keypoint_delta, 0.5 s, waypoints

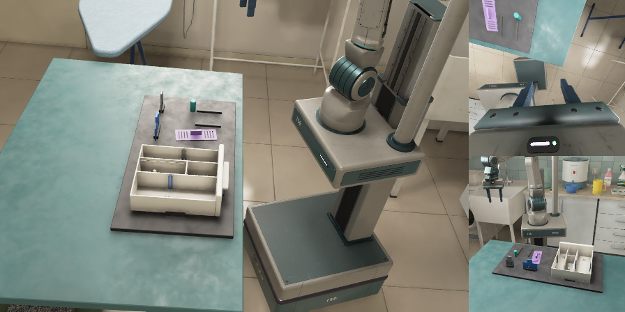R 97 644 1390, 0 100 0, -33 0 94, 55. Camera 943, 6 67 74, 100 -9 0

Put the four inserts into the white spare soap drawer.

R403608397519500534481500462
